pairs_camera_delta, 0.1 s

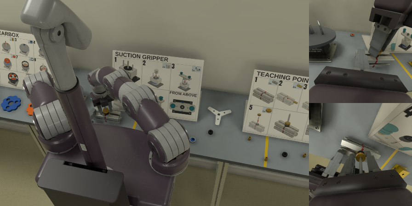R -230 31 1695, 6 61 79, 93 -31 17, 36. L -289 43 1703, 40 -57 71, 91 30 -27, 0. Base. Camera 1417, -5 -61 -79

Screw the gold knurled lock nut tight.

R: position x=+0 y=+0 z=+0 rotation rx=+0.0 ry=-0.1 rz=-0.2 | L: position x=+1 y=+5 z=+5 rotation rx=-1.8 ry=-0.5 rz=+0.5 grip=+1 | base forward=+0 left=+0 turn_left=+0.0
